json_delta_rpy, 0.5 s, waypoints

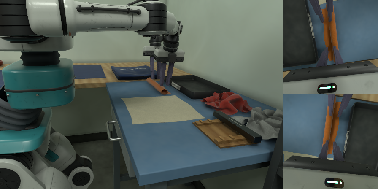R 548 89 861, 1 21 -98, 100 -5 0, 20. L 555 218 861, -1 -21 -98, -100 5 0, 23. Base. Camera 163 -715 1087, 30 90 -31, 95 -31 3

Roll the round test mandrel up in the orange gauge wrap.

{"right": {"position": {"x": 6.0, "y": -0.3, "z": -1.3}, "rotation": {"roll": -0.1, "pitch": -0.2, "yaw": 0.0}, "grip": 0.18}, "left": {"position": {"x": 5.9, "y": 0.0, "z": -2.9}, "rotation": {"roll": 0.0, "pitch": -0.2, "yaw": 0.0}}}
